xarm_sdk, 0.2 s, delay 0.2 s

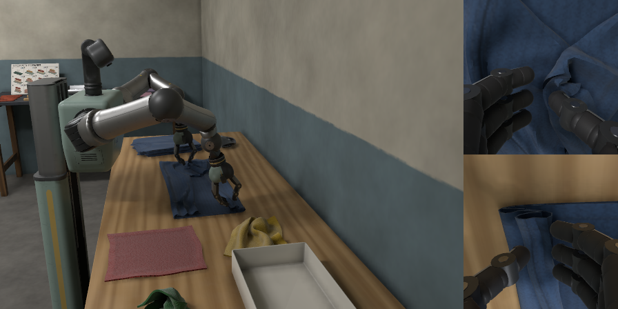R 551 -155 46, 27 4 -96, -95 -13 -28, 19, tips 0 -19 145, 23 18 146, 0 18 146, -23 18 146. L 378 317 52, 10 1 -99, 98 14 11, 13, tips 0 16 145, 23 -15 147, 0 -15 146, -23 -15 146. Base. Camera 450 -1653 674, 7 95 -29, 100 -7 0
right.set_servo_cartesian([551.2, -154.8, 45.8, -164.0, 0.4, -82.3])
right.set_gripper_position(130)
right.move_thumb(0.0, -19.1, 144.7)
right.move_index(23.0, 17.7, 146.4)
right.move_middle(0.0, 17.9, 146.3)
right.move_ring(-23.0, 17.6, 146.3)
left.set_servo_cartesian([377.8, 317.4, 52.2, 174.0, 0.2, 98.1])
left.set_gripper_position(89)
left.move_thumb(0.0, 16.4, 145.0)
left.move_index(23.0, -14.9, 146.5)
left.move_middle(0.0, -14.5, 146.4)
left.move_ring(-23.0, -14.8, 146.3)
base.move(0.0, 0.0, 0.0)

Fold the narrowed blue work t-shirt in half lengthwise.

right.set_servo_cartesian([554.7, -154.9, 89.9, -172.9, 0.2, -82.0])
right.set_gripper_position(193)
right.move_thumb(0.0, -24.6, 144.7)
right.move_index(23.0, 22.3, 146.4)
right.move_middle(0.0, 22.7, 146.3)
right.move_ring(-23.0, 23.3, 146.3)
left.set_servo_cartesian([380.8, 318.6, 96.4, 176.3, 0.0, 98.1])
left.set_gripper_position(150)
left.move_thumb(0.0, 21.8, 145.0)
left.move_index(23.0, -19.7, 146.5)
left.move_middle(0.0, -20.2, 146.4)
left.move_ring(-23.0, -20.1, 146.3)
base.move(0.1, 0.0, 0.0)
